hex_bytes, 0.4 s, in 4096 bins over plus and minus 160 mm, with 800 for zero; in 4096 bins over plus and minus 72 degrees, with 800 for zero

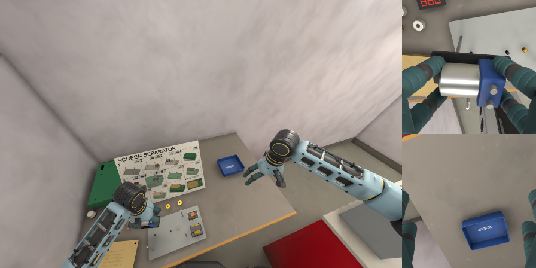R 257 524 282, 0 100 0, -100 0 0, 112, tips 19 -66 131, 19 66 131, -19 66 131, -19 -66 131. L -223 645 161, 0 100 -6, 99 1 14, 44, tips 19 29 130, 19 -31 131, -19 -31 131, -19 34 131. Base. Head 0 43. Camera 791, 0 68 73, 100 0 0

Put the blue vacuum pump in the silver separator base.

8017FC80180080080000080080080080080080080080080080080080070190F7EC7F380672EBE3800800800800800800800800800800800800800800800800800
